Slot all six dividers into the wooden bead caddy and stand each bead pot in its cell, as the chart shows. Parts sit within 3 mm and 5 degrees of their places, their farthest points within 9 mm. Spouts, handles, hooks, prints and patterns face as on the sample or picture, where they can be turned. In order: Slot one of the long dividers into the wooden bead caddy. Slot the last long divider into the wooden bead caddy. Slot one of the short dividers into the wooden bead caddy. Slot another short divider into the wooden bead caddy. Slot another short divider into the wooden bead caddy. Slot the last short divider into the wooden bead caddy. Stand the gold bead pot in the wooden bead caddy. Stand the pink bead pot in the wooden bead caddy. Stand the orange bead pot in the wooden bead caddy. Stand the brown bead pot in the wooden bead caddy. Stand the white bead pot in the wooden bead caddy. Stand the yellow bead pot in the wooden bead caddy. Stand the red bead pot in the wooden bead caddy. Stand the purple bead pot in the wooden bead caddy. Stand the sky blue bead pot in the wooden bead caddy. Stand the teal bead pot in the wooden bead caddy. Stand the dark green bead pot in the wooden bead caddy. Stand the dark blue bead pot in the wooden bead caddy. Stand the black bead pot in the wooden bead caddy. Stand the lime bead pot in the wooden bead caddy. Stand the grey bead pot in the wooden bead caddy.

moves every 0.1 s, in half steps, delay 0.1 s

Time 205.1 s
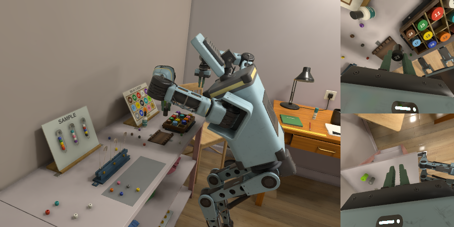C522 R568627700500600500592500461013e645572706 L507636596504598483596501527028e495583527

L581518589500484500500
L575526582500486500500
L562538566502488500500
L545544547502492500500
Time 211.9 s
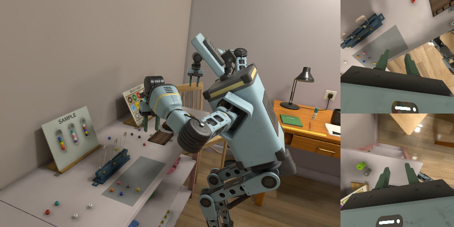C522 R553628706501600500600499507042e632565705 L489627505499600500591501540042e530600446

R380516487500454500500
R380520487500454500500
R382528488500456502500e383516482
R388540489500460502500e393546492
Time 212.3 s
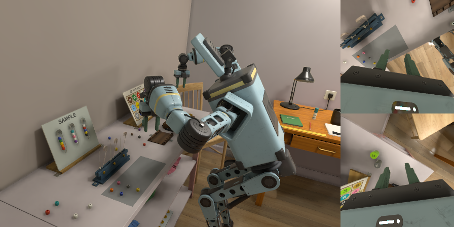C522 R527632703501600500592499539042e606561702 L489627505499600500591501540042e530600446

R399554491500464502500e407568500
R419566492500468502500e423576503
R446570495500476502500e448564503
R471562499502484502500
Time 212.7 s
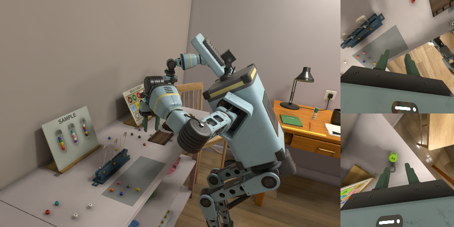C522 R508645700500600499579500561042e585574701 L489627505499600500591501540042e530600446

R488544500502492502500
R496528501
R498512500
R500504500500500500500
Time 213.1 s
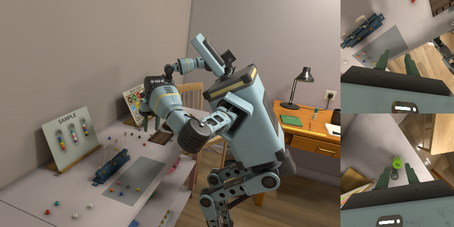C522 R505653700500600500576500565042e581580701 L489627505499600500591501540042e530600446

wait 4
R500500502
hold
hold
hold
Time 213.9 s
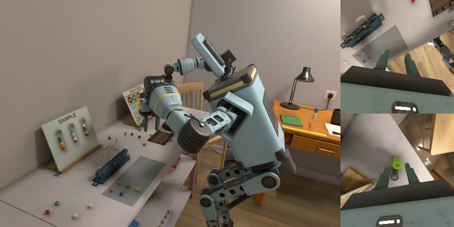C522 R505653701500600500576500565042e580580701 L489627505499600500591501541042e530600446

R500520500500502500500
R500538498500506500500
R502542498
R500532498
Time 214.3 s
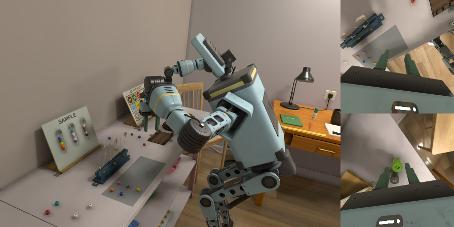C522 R505658700500600500578500563042e580582701 L489627505499600500591501541042e530600446

R500520500
hold
hold
R500498500500500500484
